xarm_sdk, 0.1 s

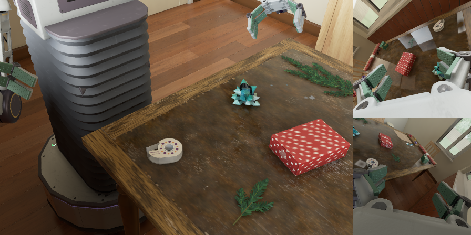R 506 -366 285, 78 49 -40, 62 -71 33, 112. L 556 305 222, 54 -68 -50, -84 -40 -36, 112. Camera 1068 -457 662, -59 48 -65, 63 77 0
right.set_servo_cartesian([505.6, -365.5, 284.5, 140.5, -58.9, 76.1])
right.set_gripper_position(849)
left.set_servo_cartesian([555.7, 305.1, 221.9, -144.0, -51.9, -94.2])
left.set_gripper_position(850)

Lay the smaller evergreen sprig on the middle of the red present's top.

right.set_servo_cartesian([504.9, -365.3, 284.8, 140.3, -59.0, 76.3])
left.set_servo_cartesian([569.0, 285.5, 215.3, -146.4, -52.1, -91.9])
